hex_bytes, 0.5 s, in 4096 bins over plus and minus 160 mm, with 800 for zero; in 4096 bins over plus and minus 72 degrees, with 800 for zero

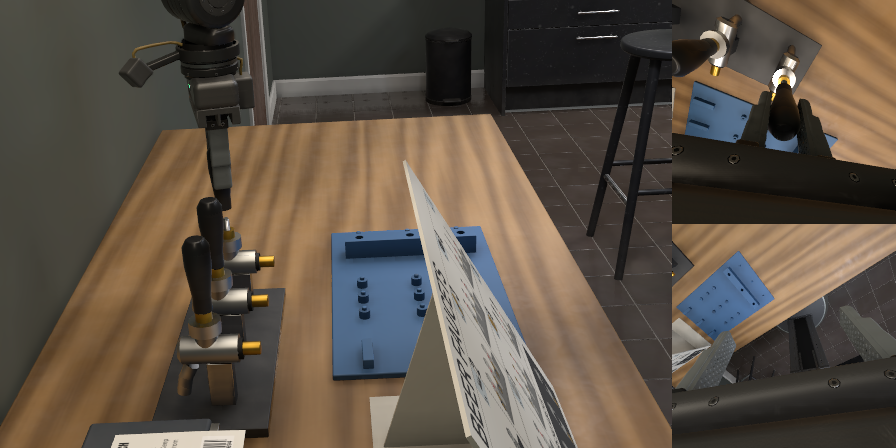R 98 41 1326, 0 100 0, 36 0 93, 110. L -152 360 990, 0 100 0, -23 0 97, 26. Camera 552, -2 40 92, 100 5 0

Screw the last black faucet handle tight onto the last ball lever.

8008008008008008000007FC8088DD800800800FED
